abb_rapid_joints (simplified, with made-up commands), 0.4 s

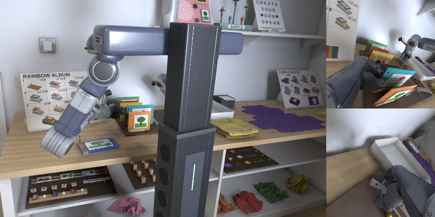R joints 41 71 -95 51 40 -78 100, 599 -442 20, -1 0 -100, 19 -98 0, 8, tips 18 30 107, 18 63 108, 6 44 67, -10 40 60, -21 40 54. L joints 64 30 -101 96 80 -28 18, 438 -49 91, -16 -89 -42, -98 20 -5, 0, tips 15 -42 124, 24 -54 125, 5 -53 125, -9 -40 59, -21 -40 54. Torso joints 581. Base. Camera -763 532 556, 79 -53 -30, -54 -84 6
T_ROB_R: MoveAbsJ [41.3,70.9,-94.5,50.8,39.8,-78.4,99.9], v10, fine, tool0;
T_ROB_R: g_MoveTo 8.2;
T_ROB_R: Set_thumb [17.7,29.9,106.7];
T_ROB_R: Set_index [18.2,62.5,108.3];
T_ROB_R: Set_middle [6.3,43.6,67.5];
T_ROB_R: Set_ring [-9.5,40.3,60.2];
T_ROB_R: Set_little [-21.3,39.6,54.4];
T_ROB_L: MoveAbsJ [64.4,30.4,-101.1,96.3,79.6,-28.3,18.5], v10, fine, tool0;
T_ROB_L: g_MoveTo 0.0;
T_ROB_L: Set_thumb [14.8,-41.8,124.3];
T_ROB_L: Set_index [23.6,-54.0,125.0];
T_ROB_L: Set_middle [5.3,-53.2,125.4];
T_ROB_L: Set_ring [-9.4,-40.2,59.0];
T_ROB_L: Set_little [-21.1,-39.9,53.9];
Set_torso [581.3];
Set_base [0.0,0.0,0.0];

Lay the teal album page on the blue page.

T_ROB_R: MoveAbsJ [52.2,74.0,-99.0,77.8,38.5,-81.2,97.9], v300, fine, tool0;
T_ROB_R: g_MoveTo 0.0;
T_ROB_R: Set_thumb [18.3,32.7,105.2];
T_ROB_R: Set_index [18.8,58.2,106.5];
T_ROB_R: Set_middle [6.3,44.7,65.3];
T_ROB_R: Set_ring [-10.5,41.8,58.4];
T_ROB_R: Set_little [-21.2,40.4,53.3];
T_ROB_L: MoveAbsJ [62.0,36.3,-93.0,107.2,69.1,-38.5,42.4], v200, fine, tool0;
T_ROB_L: Set_thumb [16.8,-60.2,116.8];
T_ROB_L: Set_index [21.6,-45.9,121.4];
T_ROB_L: Set_middle [5.1,-43.6,120.6];
T_ROB_L: Set_ring [-10.4,-41.9,56.5];
T_ROB_L: Set_little [-21.4,-41.7,50.7];
Set_base [-0.1,-0.1,0.0];
